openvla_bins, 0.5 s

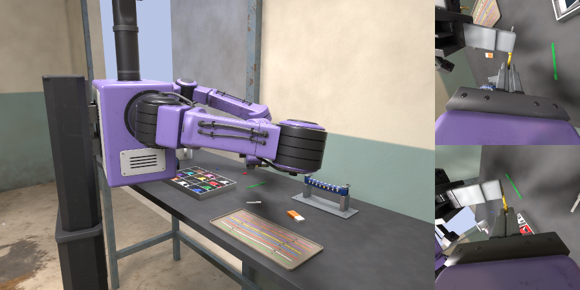R 116 69 1084, 0 51 86, 1 86 -51, 6. L 169 64 1099, 1 86 -52, 0 52 86, 3. Base. Camera 434, 0 -97 -24

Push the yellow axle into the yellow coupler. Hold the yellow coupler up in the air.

128 128 128 128 128 128 0 121 128 127 128 128 128 0 128 128 128
